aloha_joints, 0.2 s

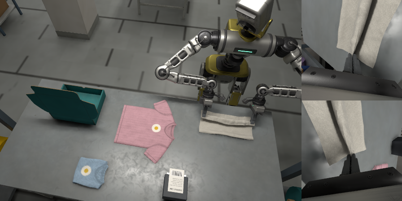R joints 50 49 -92 137 14 -89 1, 347 -148 47, 57 -1 -82, 82 -1 57, 2. L joints 69 46 -111 136 18 -83 12, 352 144 46, 57 -1 -82, -82 2 -57, 2. Torso joints 427. Base. Camera 1023 -381 1207, -53 -8 -84, -15 99 0
[1.199, 0.803, -1.939, 2.373, 0.312, -1.449, 0.213, 0.02, 0.866, 0.848, -1.600, 2.388, 0.241, -1.551, 0.024, 0.02, 0.427, 0.000, 0.000, 0.000]

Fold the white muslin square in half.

[1.182, 0.807, -1.951, 2.377, 0.284, -1.452, 0.222, 0.01, 0.845, 0.852, -1.614, 2.391, 0.206, -1.541, 0.039, 0.00, 0.427, 0.000, 0.000, 0.000]
